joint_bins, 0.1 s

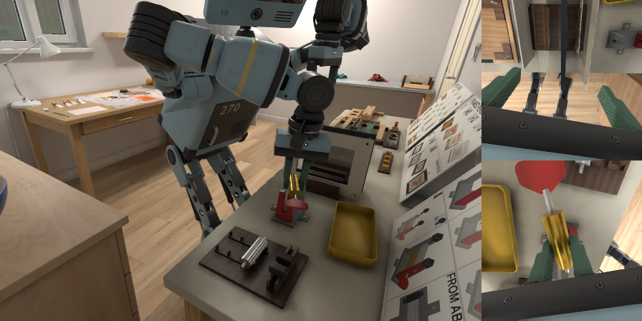R joints -32 141 54 96 -68 75 -81, 532 -254 125, -5 -2 -100, -79 -61 5, 23. L joints 145 13 -86 94 -65 97 -97, 432 0 288, 0 0 -100, 0 -100 0, 110. Torso joints 371. Base. Camera 806 -724 421, -62 66 -42, 72 69 3

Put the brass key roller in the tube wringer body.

125 131 134 133 127 130 161 0 128 128 128 128 128 128 128 255 128 128 128 128
